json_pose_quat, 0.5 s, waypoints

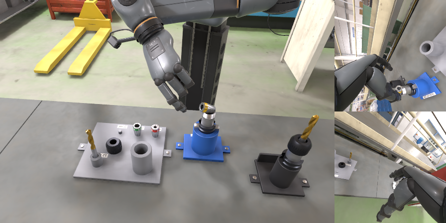R 560 -230 343, 0 0 -100, 100 0 0, 96, tips 17 -13 122, 29 106 124, 6 107 125, -18 107 121. L 621 233 207, -36 48 -80, -81 -58 1, 45, tips 17 -3 124, 27 -86 125, 6 -44 75, -13 -40 67. Base. Camera 1011 411 519, -66 -37 -65, -50 87 2
{"right": {"position": [0.560, -0.230, 0.343], "rotation": [0.000, -0.707, -0.707, 0.000], "gripper": 0.096, "thumb": [0.017, -0.013, 0.122], "index": [0.029, 0.106, 0.124], "middle": [0.006, 0.107, 0.125], "ring": [-0.018, 0.107, 0.121]}, "left": {"position": [0.621, 0.233, 0.207], "rotation": [0.139, -0.843, 0.434, 0.284], "gripper": 0.045, "thumb": [0.017, -0.003, 0.124], "index": [0.027, -0.086, 0.125], "middle": [0.006, -0.044, 0.075], "ring": [-0.013, -0.040, 0.067]}, "base": [0.000, 0.000, 0.000]}

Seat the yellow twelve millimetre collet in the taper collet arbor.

{"right": {"position": [0.560, -0.231, 0.343]}, "left": {"position": [0.584, 0.277, 0.201], "rotation": [0.127, -0.874, 0.306, 0.357], "gripper": 0.031, "thumb": [0.017, -0.009, 0.124], "index": [0.026, -0.074, 0.125], "middle": [0.006, -0.043, 0.076], "ring": [-0.013, -0.040, 0.066]}}
